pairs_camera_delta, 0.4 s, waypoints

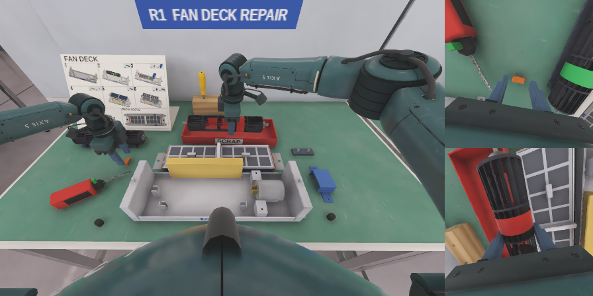R 32 -83 597, 1 56 83, -4 83 -56, 57. L -355 30 597, 2 67 74, -1 -74 67, 44. Base. Head 0 47. Camera 495, 0 -68 -73

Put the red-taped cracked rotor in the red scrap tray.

R: position x=+20 y=-29 z=+66 rotation rx=+3.3 ry=+0.6 rz=+0.0 grip=-10 | L: position x=+0 y=+0 z=+0 | base forward=+0 left=+0 turn_left=+0.0 | head pan=+0.1 tilt=+0.0
